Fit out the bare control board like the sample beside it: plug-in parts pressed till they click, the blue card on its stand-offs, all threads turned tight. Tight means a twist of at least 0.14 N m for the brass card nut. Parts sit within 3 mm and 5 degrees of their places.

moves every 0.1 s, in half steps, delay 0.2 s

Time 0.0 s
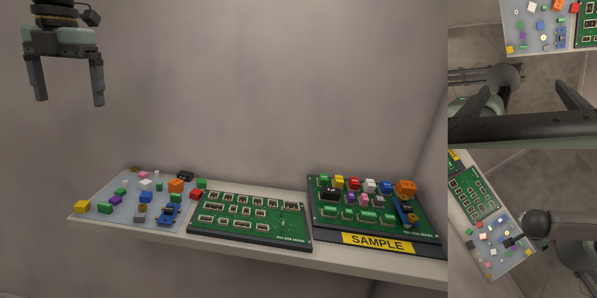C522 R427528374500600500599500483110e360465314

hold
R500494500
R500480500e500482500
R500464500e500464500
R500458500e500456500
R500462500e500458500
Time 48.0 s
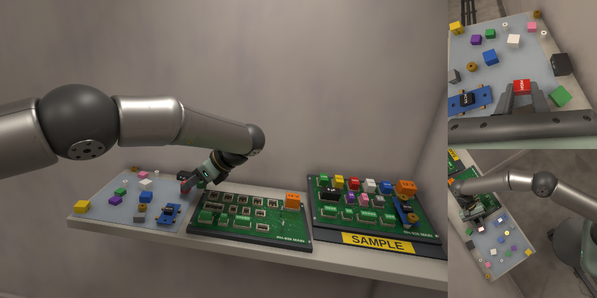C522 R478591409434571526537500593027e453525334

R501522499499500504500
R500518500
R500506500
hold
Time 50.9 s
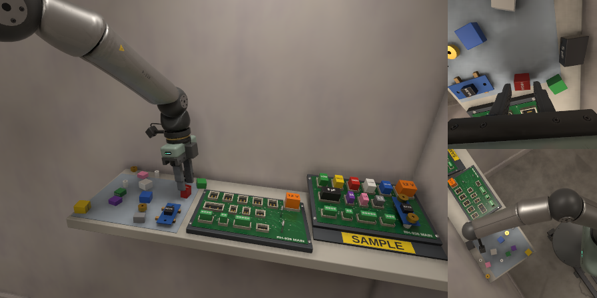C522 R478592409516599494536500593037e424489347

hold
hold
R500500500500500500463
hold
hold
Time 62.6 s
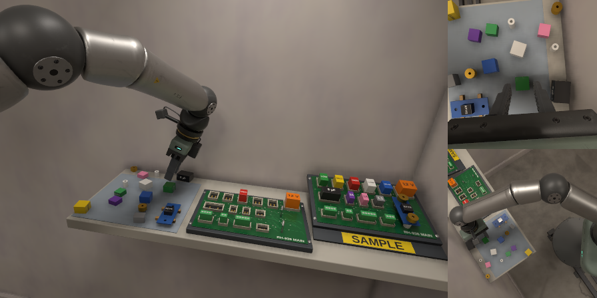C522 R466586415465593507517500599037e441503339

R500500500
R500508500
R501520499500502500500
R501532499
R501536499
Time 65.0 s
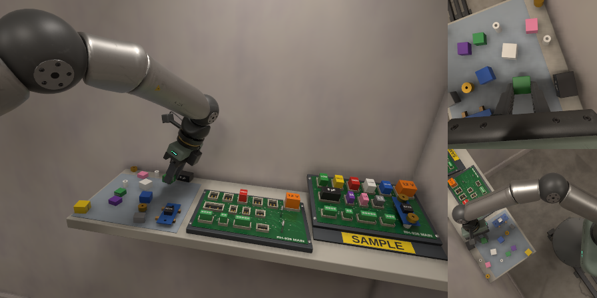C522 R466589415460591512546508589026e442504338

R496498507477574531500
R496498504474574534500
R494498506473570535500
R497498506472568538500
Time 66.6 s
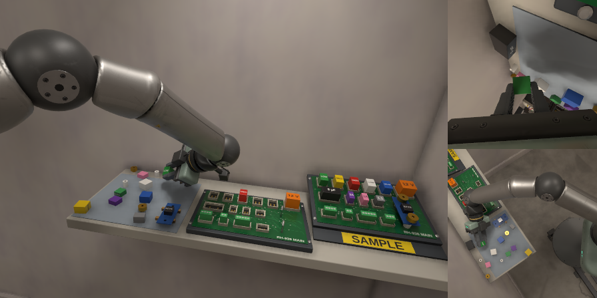C522 R463587421432552552482556419026e445510337

R496504504459536556500
R497516503472524541500
R499524501485512522500
R500516503
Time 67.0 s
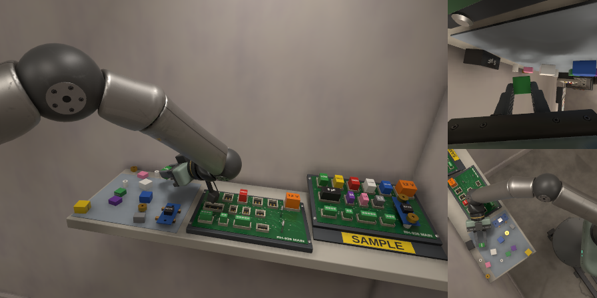C522 R462587422429540557444517419026e447514338

R500506500
hold
hold
R499514501499500499500
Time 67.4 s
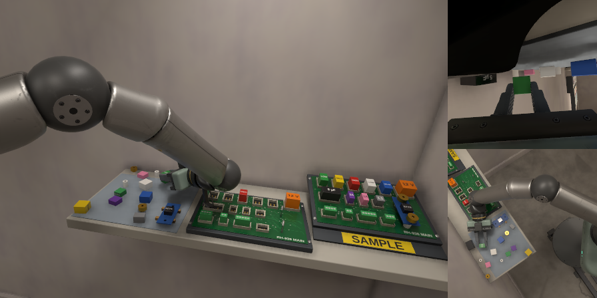C522 R462590422428535560436500423026e448517339

R499526501
R499520501
hold
hold
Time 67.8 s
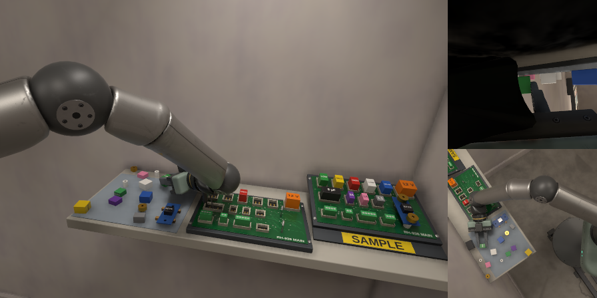C522 R462594422428536560436500423026e448519339

R500500500499500501510
hold
hold
hold
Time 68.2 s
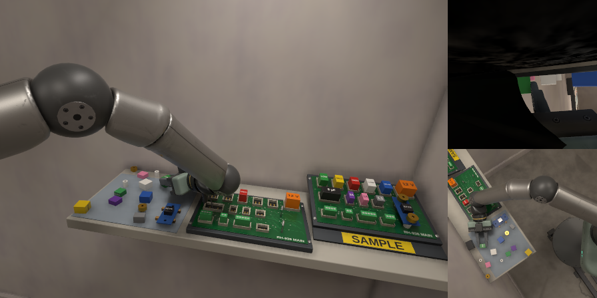C522 R462594422428536559436499423037e449519339

R500490500499500496500
R500474500496500493500
R499466499485500481500
R500472500469500466500
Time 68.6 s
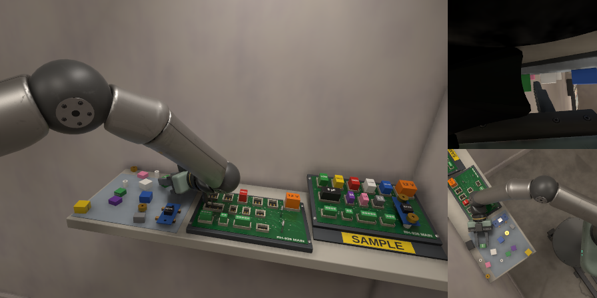C522 R462592422429538559436500423036e448518339

R500482500460500453500
R500494500456500446500
R501498499454498444500
R501500499453500445500
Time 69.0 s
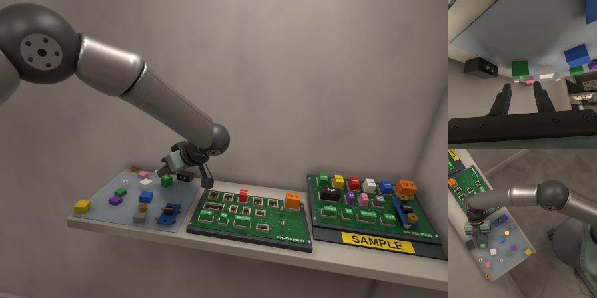C522 R462587422444569546436500423036e438502344

R501500499457500450500
R501498499464500457500
R503500500476500470500
hold
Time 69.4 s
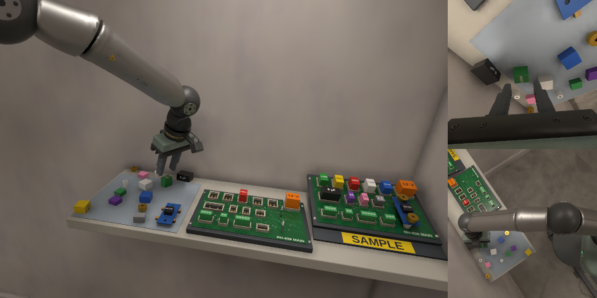C522 R462587422477596518436500423036e418490355

R501500499497500497500
hold
hold
hold
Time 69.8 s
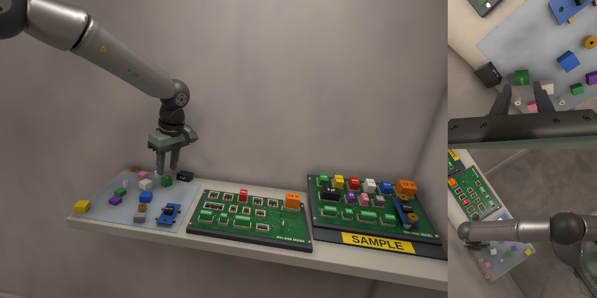C522 R462587422487599511436500423036e412489359

R499518501500502500500
R499536501
R499542501500502500500
R500536500
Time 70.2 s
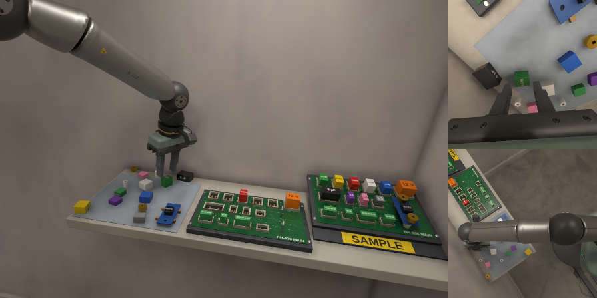C522 R462590422487599511435500424036e412489359

R500520500
hold
hold
R500500500500500500463
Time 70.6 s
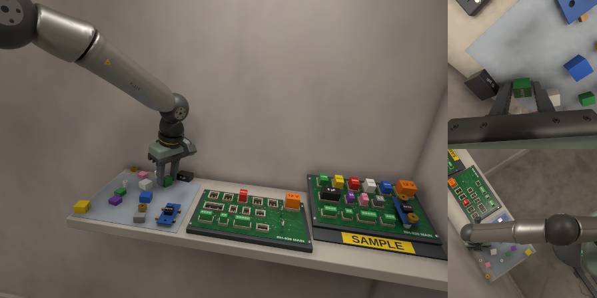C522 R462596422487599511435500424036e413492361

hold
hold
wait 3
R503480497500498500500
R513462493500494500500
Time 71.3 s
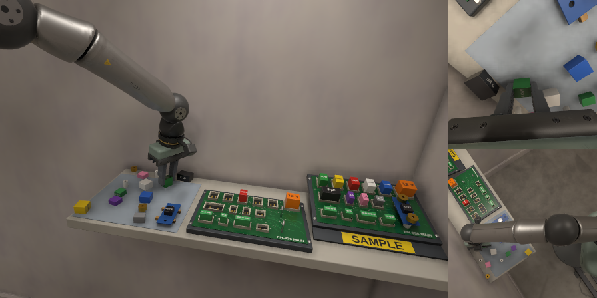C522 R462596422487599511435500424026e413492361

R540460481500484500500
R567472466500472500500
R586486456500464500500
R591496453500460500500
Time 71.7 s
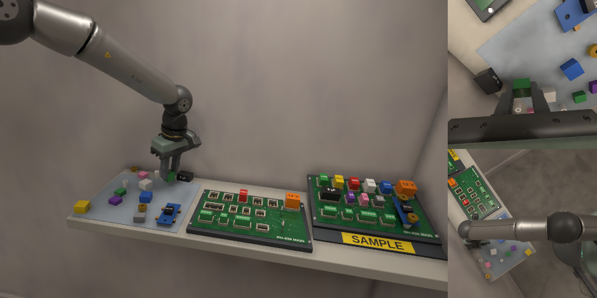C522 R466589420487599510440500420026e415491359

R593502452499460501500
R588502453500462500500
R573504463500468500500
R551506473500478500500
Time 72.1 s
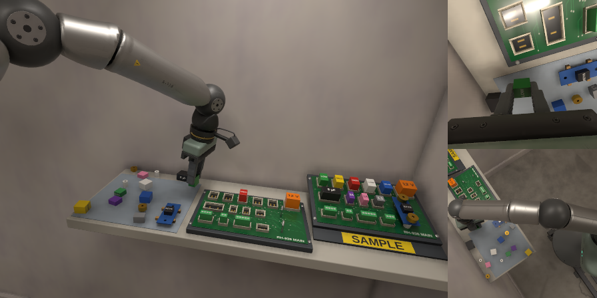C522 R483588411484599506462500407026e428500355

R526504486500488500500
R507500496
hold
hold
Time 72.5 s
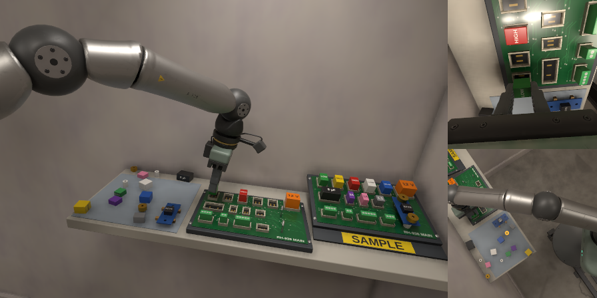C522 R497588403483598503482499402026e435508352

R501510501500502500500
R501520501
R501530501
R500534500501500499500
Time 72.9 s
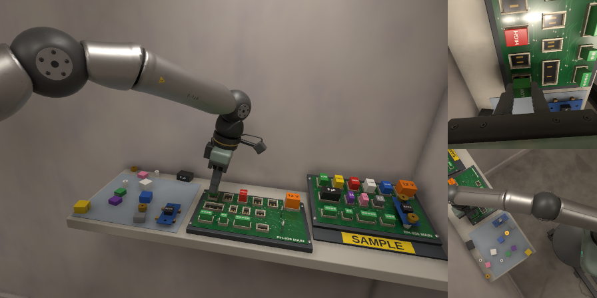C522 R498590403483598502483499402026e436508352

R500542500
R500546500
R500542500
hold
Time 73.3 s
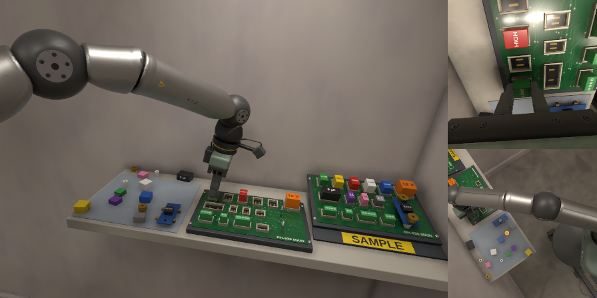C522 R498592403483599504483501402027e436509353

hold
R500520500
R500502500
R500498500
hold
